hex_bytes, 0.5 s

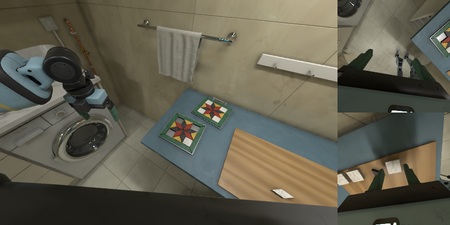R 701 524 -86, 1 100 0, -62 1 -79, 53. L -264 342 278, 0 100 0, 100 0 -6, 110. Base. Camera 1353, 0 75 66, 100 0 0

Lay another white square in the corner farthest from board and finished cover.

8007FF8D8800800800858800800800800800800000800800800
